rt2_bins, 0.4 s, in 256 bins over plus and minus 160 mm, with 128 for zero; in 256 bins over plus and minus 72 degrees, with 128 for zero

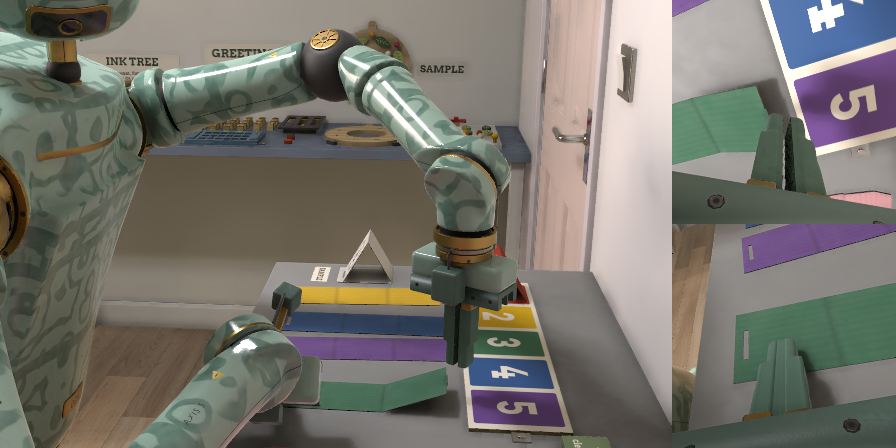R 420 -13 709, -3 82 -56, 100 3 -1, 0. L 627 15 753, 0 0 -100, 86 -50 0, 4. Base. Camera 583 -962 1200, -10 95 -29, 99 10 0

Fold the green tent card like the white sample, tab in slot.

0 128 128 128 128 128 128 255 135 128 119 128 129 174 238 128 128 128
